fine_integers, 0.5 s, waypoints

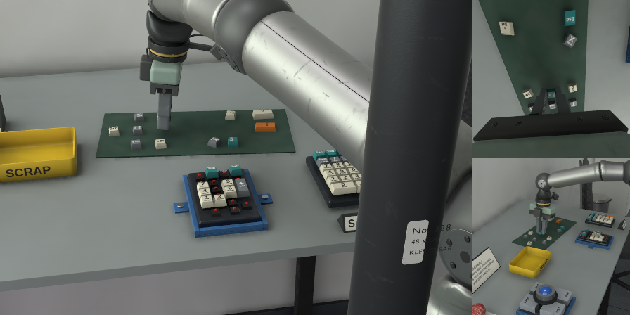R 741 239 32, 2 10 -99, -98 18 0, 18. Camera -424 318 647, 84 -15 -51, -18 -98 0
74060,23875,3200,-19648,23497,997,1774

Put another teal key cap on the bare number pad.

65381,20188,6178,-20790,22510,1097,1270
